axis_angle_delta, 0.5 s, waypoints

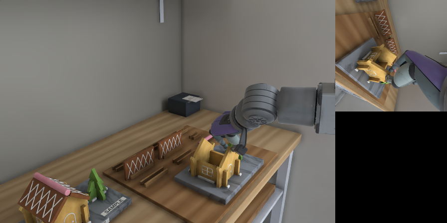R 653 6 135, -3 -55 -83, 100 -3 -1, 0, tips 16 38 122, 15 64 122, 7 33 70, -7 28 65, -16 31 55. Base. Camera 362 629 506, 59 -72 -37, -78 -63 -2

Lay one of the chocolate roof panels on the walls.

position: 6.7 2.7 1.7; rotation: 1.00 -0.04 0.00 16.4; gripper: 0.8; thumb: 0.0 -1.0 0.0; index: 0.0 0.4 0.0; middle: 0.0 0.2 1.2; ring: -0.1 0.1 1.0; little: -0.1 0.2 1.3
base: 0.0 0.0 0.0
